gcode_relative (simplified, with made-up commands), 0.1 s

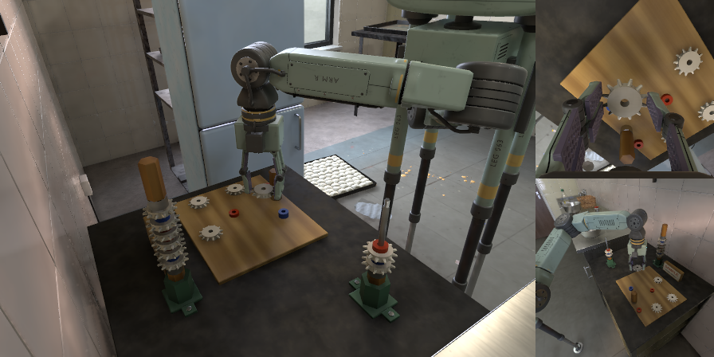R 693 -131 135, 1 0 -100, 56 -83 1, 53. Base. Camera 1101 343 525, -57 -64 -51, -73 69 -5

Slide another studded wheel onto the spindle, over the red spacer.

G91 G1 X-2.3 Y19.1 Z12.9 A-0.1 B-0.2 C-2.3 S47.9
